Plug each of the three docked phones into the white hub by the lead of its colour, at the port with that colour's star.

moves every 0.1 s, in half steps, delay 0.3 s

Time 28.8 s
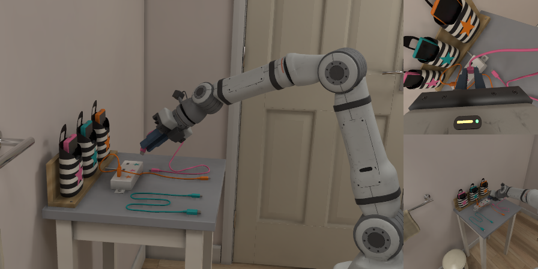C516 R464617619425565512557553563015e585550568

R493496481527474499500
R493496478528474497500
R492496476528474497500
R492496476528474497500
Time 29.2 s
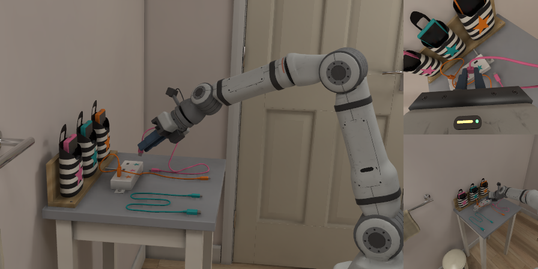C516 R463616614424565511543537582015e585549567

R490498476528474497500
R479502481526474498500
R465506488521478497500
R459512497516484498500
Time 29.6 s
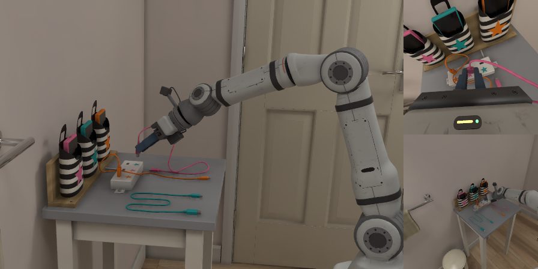C516 R461615610424564510527518595015e586549566

R461516500510490499500
R474516502
R490514501
hold
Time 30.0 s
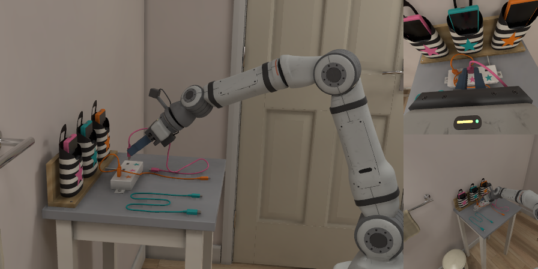C516 R456616607424564508513503599015e581551567

R503502499500500500500
R500500500
hold
hold
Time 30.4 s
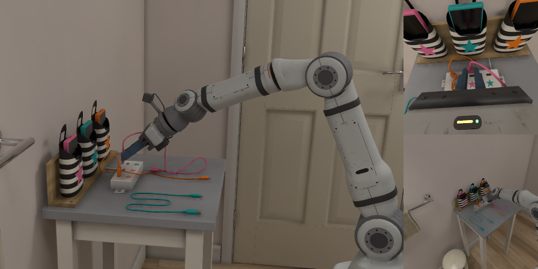C516 R452619607423564507510500600015e577552568

hold
hold
hold
hold
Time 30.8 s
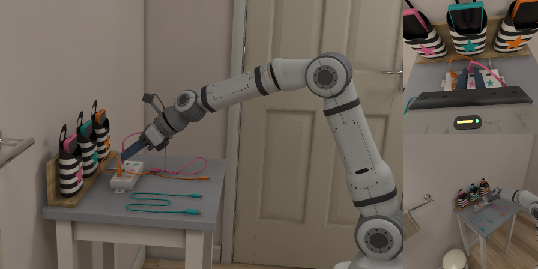C516 R452619607423564507509500600015e577552568

hold
hold
hold
hold
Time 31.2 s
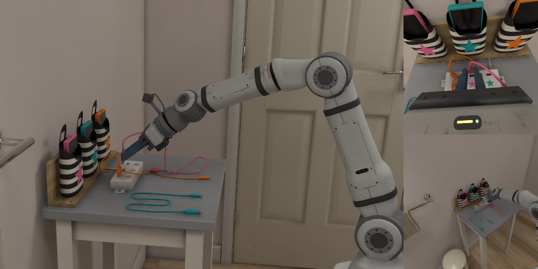C516 R452619607423564507510500600015e577552568

hold
hold
hold
hold
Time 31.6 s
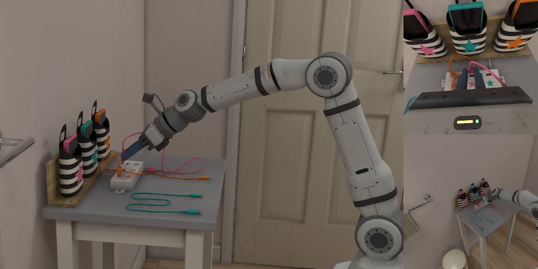C516 R452619607423564507510500600015e577552568

R502506501501500498500
R502512501502500497500
R500516500502500497500
R500518500
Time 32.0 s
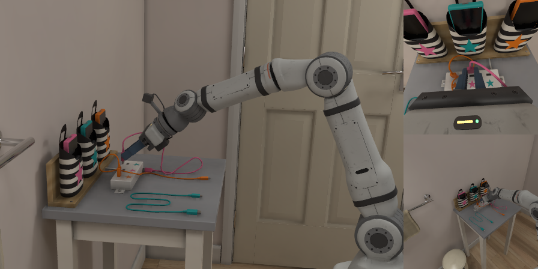C516 R452619607423564507510500600015e577552568

R500516500501502498500
R500514500
R500516500
R502522501
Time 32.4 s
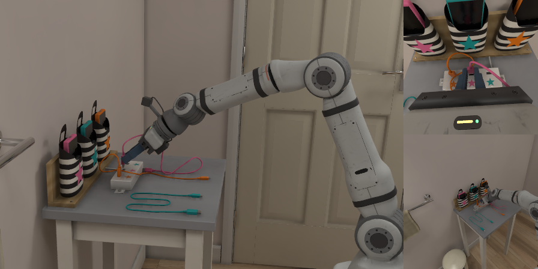C516 R452622607425565508509498600015e576553568

R500530500
R500536500
R500534500
hold
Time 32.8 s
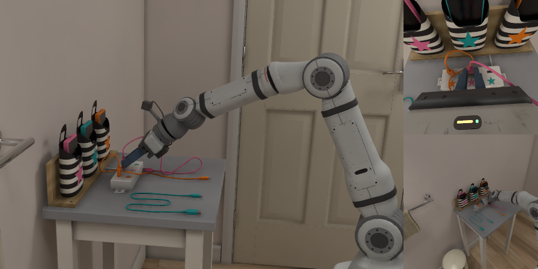C516 R452625607424565509510498599015e576553568

hold
R500514500
R500502500498498492513
R500500500499498494500
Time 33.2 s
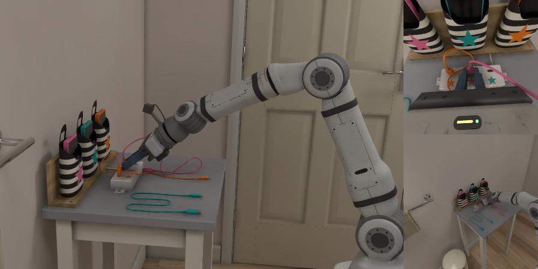C516 R452626607423563510511498599015e575553569

hold
hold
hold
R500498500
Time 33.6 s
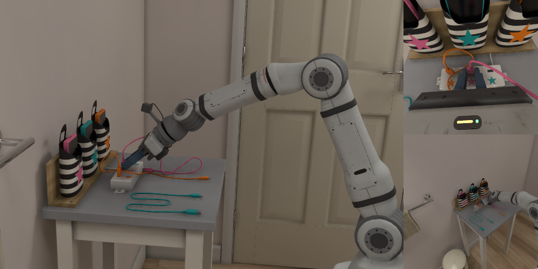C516 R452626607425565508510499600018e575554569

hold
hold
hold
R510490499
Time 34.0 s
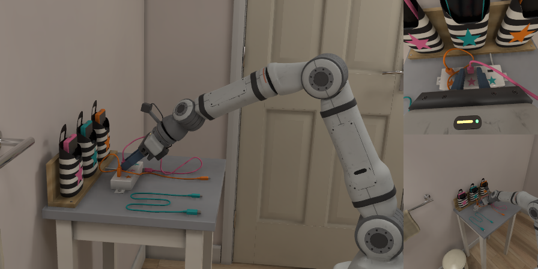C516 R452626607425566508510498600028e575554569

R521478497
R537462491
R548452486
R553444478
R551446474
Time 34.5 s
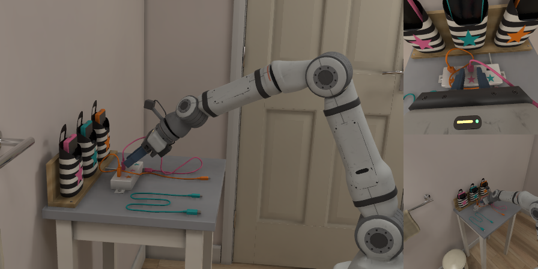C516 R455623607425566508510498600028e577552568

R538460475
R526474483
R513488492
R504494498
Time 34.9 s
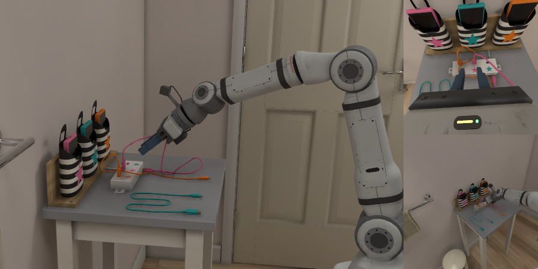C516 R465612602425565509510498600028e590548563

hold
hold
hold
hold
